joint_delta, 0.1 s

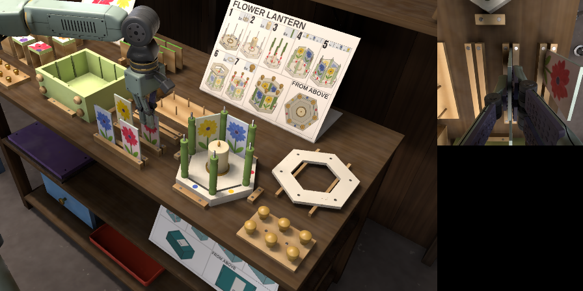R joints -35 96 86 119 83 90 30, 615 -175 97, 0 0 -100, -92 40 0, 3. Torso joints 618. Camera -140 -526 701, 75 17 -64, 25 -97 4

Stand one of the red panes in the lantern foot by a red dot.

R500506491499491505501497
